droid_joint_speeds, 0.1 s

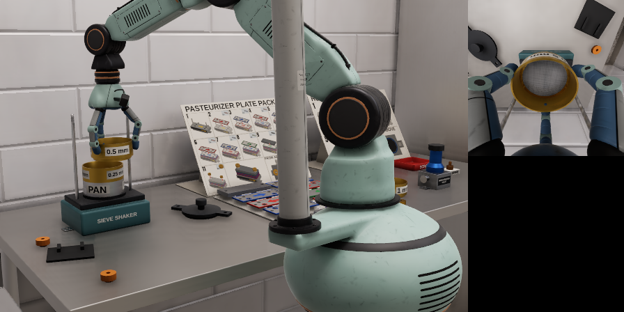R joints -29 37 75 -2 66 -30, 520 281 213, -1 0 -100, 50 86 -1, 94, tips 0 -57 147, 46 27 147, -48 27 147. Torso joints 317. Base. Camera -771 843 460, 80 -57 -20, -59 -81 0

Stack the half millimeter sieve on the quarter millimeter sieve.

[0.01, 0.04, -0.07, 0.00, 0.03, -0.01, 0.44, 0.000, 0.000, 0.000, -0.010, 0.002, 0.000, 0.000, 0.000, 0.000, 0.000, 0.000, 0.000, 0.00]
